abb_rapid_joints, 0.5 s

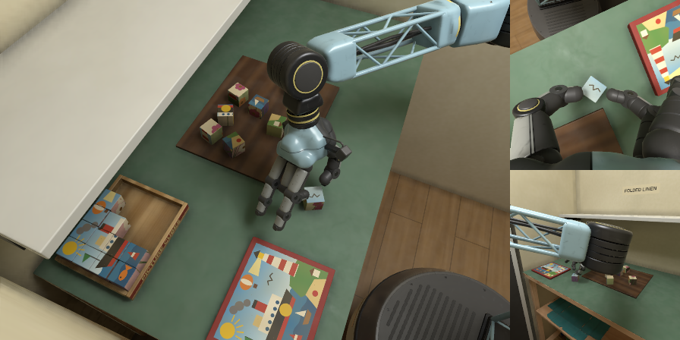R joints 50 103 85 107 -81 93 -14, 583 66 62, -37 14 -92, 30 95 3, 37, tips 0 -32 158, 30 125 157, 0 29 160, -30 124 157. Torso joints 614. Camera 482 459 738, 29 -45 -84, -83 -56 1
MoveAbsJ [49.7,103.1,84.5,107.1,-81.3,93.0,-14.3], vmax, fine, tool0;
g_MoveTo 37.3;
Set_thumb [0.0,-31.6,157.8];
Set_index [30.3,124.8,156.7];
Set_middle [0.0,29.0,160.0];
Set_ring [-30.3,124.1,157.3];
Set_torso [614.4];

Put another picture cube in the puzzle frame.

MoveAbsJ [57.1,104.9,81.0,100.9,-62.4,81.7,-2.2], vmax, fine, tool0;
g_MoveTo 37.1;
Set_thumb [0.0,-31.4,157.8];
Set_index [30.3,124.7,156.8];
Set_middle [0.0,28.9,160.1];
Set_ring [-30.3,124.3,157.9];
